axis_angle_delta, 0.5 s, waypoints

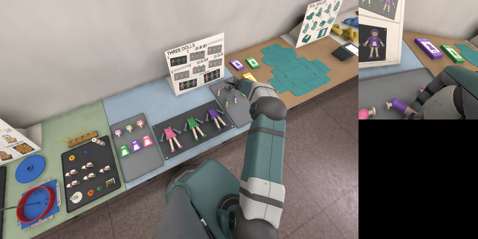R 634 482 820, -8 21 -97, 93 36 0, 3, tips 15 34 125, 16 59 126, 6 44 70. Base. Head 53 66. Camera -24 221 1601, 24 33 -91, 80 -60 0

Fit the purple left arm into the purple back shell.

position: -2.1 -2.1 5.3; rotation: 0.51 -0.86 -0.11 0.2; gripper: 0.0; thumb: 0.1 0.6 -0.2; index: 0.1 -0.5 -0.2; middle: 0.0 0.0 -0.3
base: 0.0 0.0 0.0
head: -0.1 0.0
